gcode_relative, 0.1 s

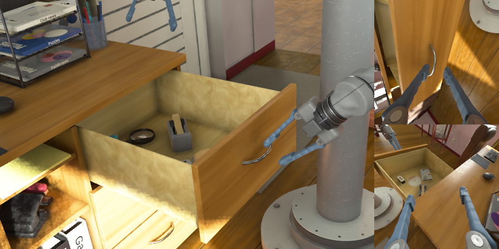R 511 -261 338, 30 75 -59, 92 -8 37, 124. L 343 254 123, 51 -49 -70, -42 57 -70, 40. Camera 760 1146 750, -19 -86 -48, -96 28 -11

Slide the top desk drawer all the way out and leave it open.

T2 G91 G1 X-8.2 Y9.2 Z9.3
